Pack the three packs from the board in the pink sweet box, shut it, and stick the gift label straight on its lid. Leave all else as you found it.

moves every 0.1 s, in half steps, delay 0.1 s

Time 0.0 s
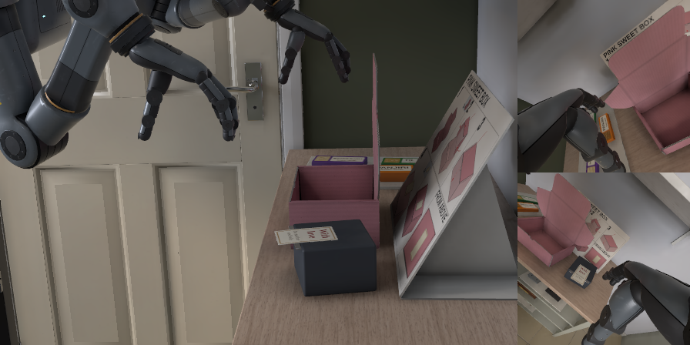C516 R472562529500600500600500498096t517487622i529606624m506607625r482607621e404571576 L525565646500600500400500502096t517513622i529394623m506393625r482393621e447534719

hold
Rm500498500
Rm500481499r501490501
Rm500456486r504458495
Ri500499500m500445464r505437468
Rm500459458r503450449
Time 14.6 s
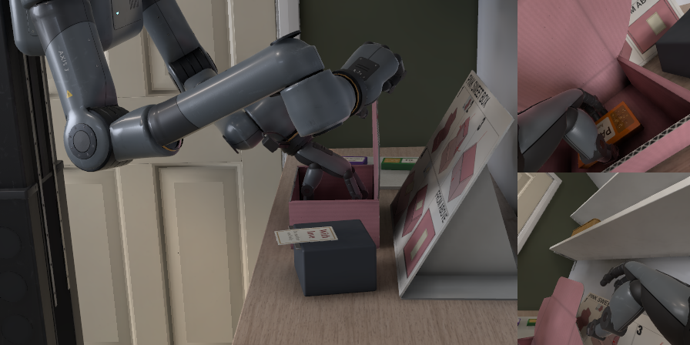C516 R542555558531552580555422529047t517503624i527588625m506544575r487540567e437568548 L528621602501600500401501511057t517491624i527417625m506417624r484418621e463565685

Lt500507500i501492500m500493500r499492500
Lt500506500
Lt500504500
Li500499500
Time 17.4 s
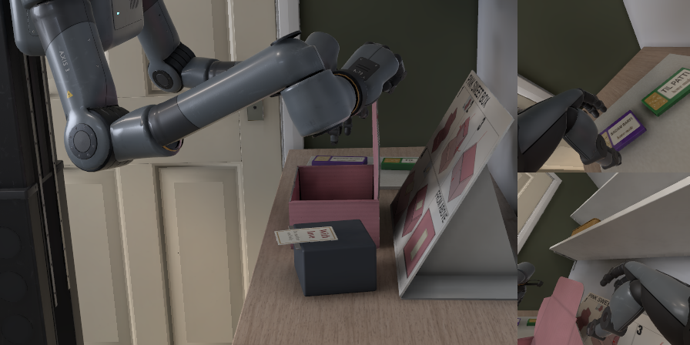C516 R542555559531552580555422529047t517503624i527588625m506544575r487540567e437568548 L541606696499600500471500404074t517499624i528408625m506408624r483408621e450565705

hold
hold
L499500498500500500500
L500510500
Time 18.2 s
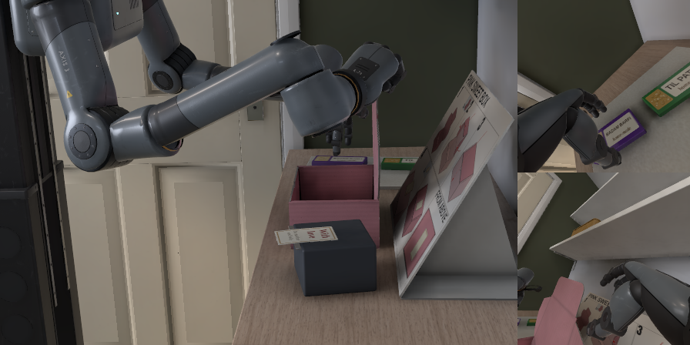C516 R542555559531552580555422529047t517503624i527588625m506544575r487540567e437568548 L542614697499600500473500404073t517498624i528409625m506408624r483408621e450565704

L498536501t500496500i500503500m500502500
L500526500t500501500i500501500
hold
hold
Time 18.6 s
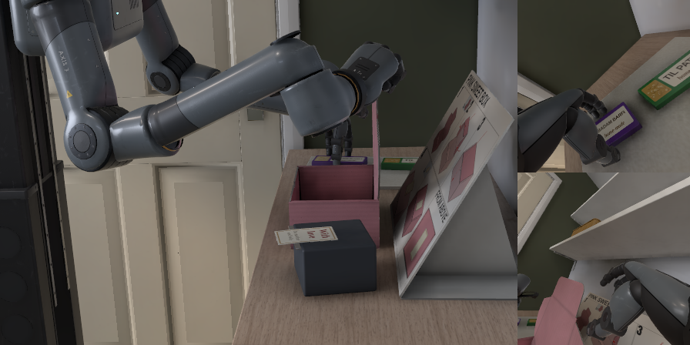C516 R542555559531552580555422529047t517503624i527588625m506544575r487540567e437568548 L541621697500600500472500404068t517495624i527411625m506410624r484410621e449566703

hold
L500500500
Lt500495500i500505500m500505500r500505500
Lt500490500i499510500m500511500r501510500
Lt500498500i500501500m500501500r501506500
Lt500494500i500502500m500501500r501506500
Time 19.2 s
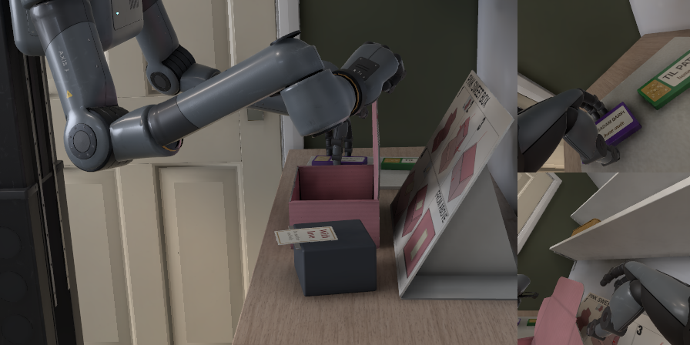C516 R542555559531552580555422529047t517503624i527588625m506544575r487540567e437568548 L541621697500600500472500404059t517491624i527416625m506415624r484415621e449566703

Lt500498500i500504500m500504500
Lt500496500i500505500m500505500r500504500
Lt500502500i500505500m500505500r500500499
Lt500498500i500501500m500499500r500501500
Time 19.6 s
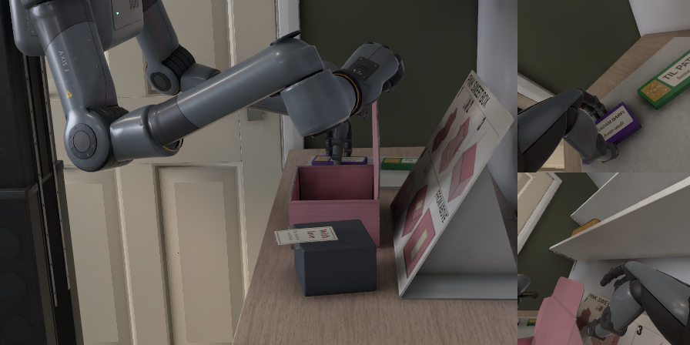C516 R542555559531552580555422529047t517503624i527588625m506544575r487540567e437568548 L542621697500600500472500404053t517488624i527419625m506419624r484420621e449566703

Lt501492500i500502500m500499500
Lt501487499i500503500m500501500
L498488501i500504500r500502500
L498466501t500489499i499507499m500504500e502496510
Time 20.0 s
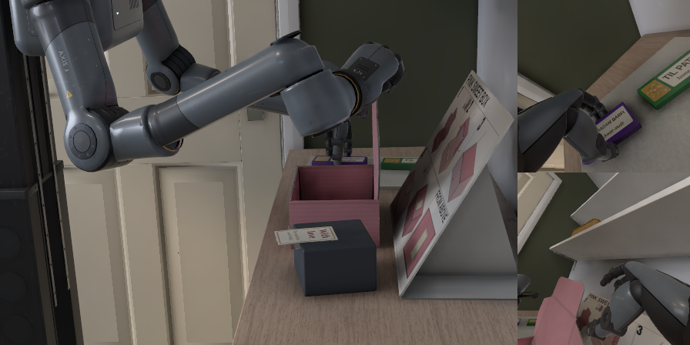C516 R542555558531552580555422529047t517503624i527588625m506544575r487540567e437568548 L541621697500600500472500404051t517487624i527420625m506419625r484420621e449566703

L499444496e504494511
L494426485500504500500m500504499e503496509
L487424464500516500500
L476436436500532500500
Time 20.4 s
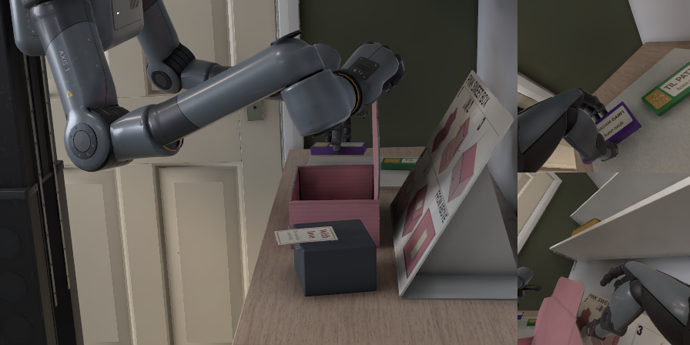C516 R542555559531552580555422529047t517503624i527588625m506544575r487540567e437568548 L541610696500600500471500404050t517487624i527420625m506420625r484420621e450565705

L469450416501544502500
L467460406501546502500e490498508
L471468400500548500500
L478478401500548500500
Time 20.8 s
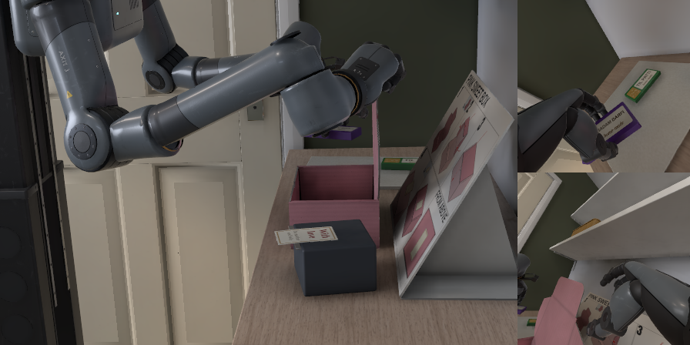C516 R542555559531552580555422529047t517503624i527588625m506544575r487540567e437568548 L535598679500600500444500417050t517487624i527420625m506420624r484420621e447565706

L485488401498548501500
L490494397498548501500e520498490
L492498398498546501500e526498490
L492500398498546501500e529498485
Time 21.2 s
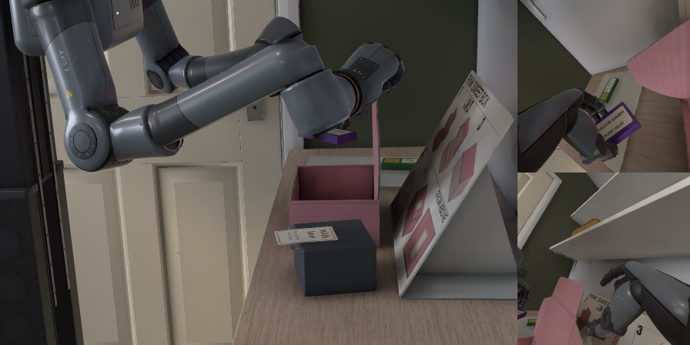C516 R542555559531552580555422529047t517503624i527588625m506544575r487540567e437568548 L531595657500600500418500442050t517487624i527420625m506420624r484420621e449565705

L492502398498548501500
L494500398500548500500
L492500398500548500500
L491500397498548501500e537494473
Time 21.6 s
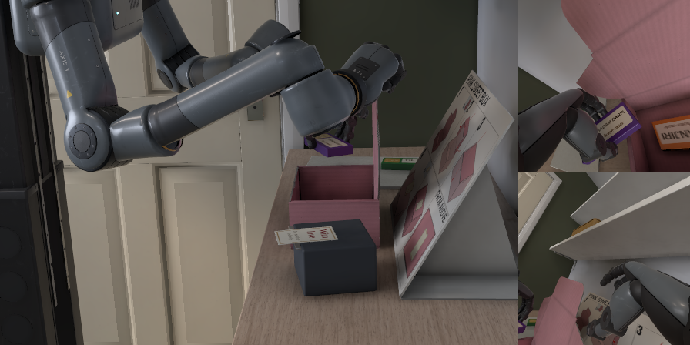C516 R542555559531552580555422529047t517503624i527588625m506544575r487540567e437568548 L530595634500600501403500475050t517487624i527420625m506420624r484420621e456565701

L494502398498544501500e539492468
L495504401498534501500e535496457
L494506415497522499500e527498452
L494506432e517500455
